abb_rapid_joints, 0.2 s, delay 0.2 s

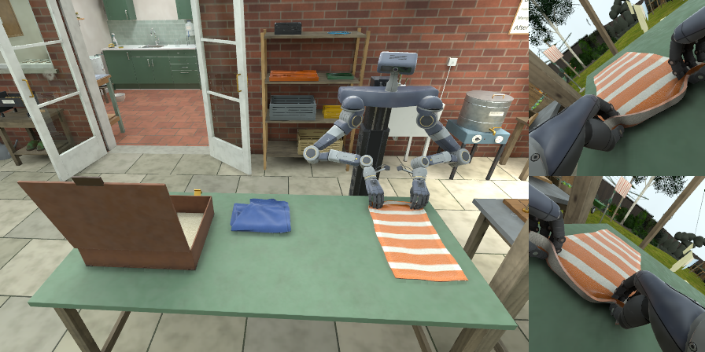R joints 63 48 -120 118 -6 -64 75, 428 -91 814, 22 13 -97, 97 8 23, 4, tips 17 43 121, 20 61 125, 4 62 125, -12 58 122, -28 59 109. L joints 65 43 -118 117 -5 -63 67, 430 84 814, 21 -13 -97, -97 11 -22, 0, tips 18 -46 121, 22 -61 125, 4 -60 124, -12 -57 122, -27 -58 109. Torso joints 549. Base. Camera 1671 -611 1744, -85 -5 -52, -5 100 -2
T_ROB_R: MoveAbsJ [63.2,47.9,-120.2,118.1,-5.6,-63.7,75.0], vmax, fine, tool0;
T_ROB_R: g_MoveTo 3.8;
T_ROB_R: Set_thumb [16.6,42.8,121.4];
T_ROB_R: Set_index [20.3,61.3,125.1];
T_ROB_R: Set_middle [4.3,62.0,124.9];
T_ROB_R: Set_ring [-12.4,57.9,121.7];
T_ROB_R: Set_little [-28.0,59.3,109.2];
T_ROB_L: MoveAbsJ [65.1,43.1,-117.9,117.3,-4.5,-62.8,67.2], vmax, fine, tool0;
T_ROB_L: g_MoveTo 0.0;
T_ROB_L: Set_thumb [18.3,-46.2,120.5];
T_ROB_L: Set_index [22.2,-60.6,125.0];
T_ROB_L: Set_middle [4.2,-59.9,124.0];
T_ROB_L: Set_ring [-12.4,-56.8,121.7];
T_ROB_L: Set_little [-27.2,-58.3,109.2];
Set_torso [549.2];
Set_base [0.0,0.0,0.0];

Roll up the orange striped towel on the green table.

T_ROB_R: MoveAbsJ [62.3,48.5,-118.7,118.3,-2.1,-64.8,73.8], vmax, fine, tool0;
T_ROB_R: g_MoveTo 0.0;
T_ROB_R: Set_thumb [15.8,41.9,121.4];
T_ROB_R: Set_index [20.7,57.4,123.1];
T_ROB_R: Set_middle [4.0,60.0,123.8];
T_ROB_R: Set_ring [-12.5,61.5,122.0];
T_ROB_R: Set_little [-27.4,63.6,109.2];
T_ROB_L: MoveAbsJ [63.8,43.5,-116.0,117.5,-1.3,-64.6,65.9], vmax, fine, tool0;
T_ROB_L: Set_thumb [16.3,-42.2,121.6];
T_ROB_L: Set_index [21.1,-56.7,124.0];
T_ROB_L: Set_middle [3.7,-60.3,124.4];
T_ROB_L: Set_ring [-12.4,-61.5,121.7];
T_ROB_L: Set_little [-27.5,-63.6,109.2];
